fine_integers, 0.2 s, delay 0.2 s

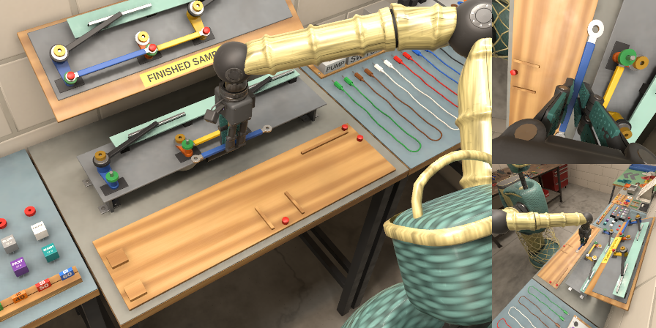R 724 -154 155, 0 0 -100, 99 -11 0, 12. Camera -17 416 1120, 51 -42 -75, -61 -79 3
72378,-15378,15452,23360,20923,4,1241

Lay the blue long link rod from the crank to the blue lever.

77056,-6432,17479,23256,21015,148,0
